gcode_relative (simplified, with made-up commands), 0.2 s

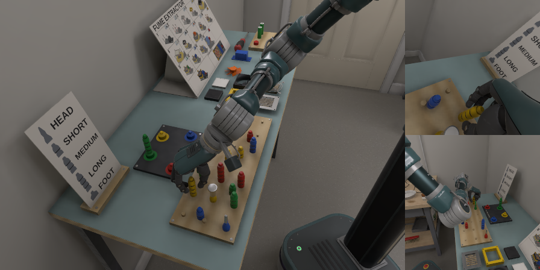R 535 -152 871, 0 -1 -100, 97 -24 1, 22, tips 15 28 125, 24 65 126, 6 65 125, -10 40 66, -21 39 60. Base. Camera 639 293 1487, -22 -69 -69, -93 36 -7

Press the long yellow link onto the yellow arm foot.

G91 G1 X0.0 Y0.0 Z0.0 A0.0 B0.0 C0.0 S10.9
M100 (thumb) -0.1 4.0 0.0
M100 (index) 0.0 -5.0 0.0
M100 (middle) 0.0 -4.0 0.0
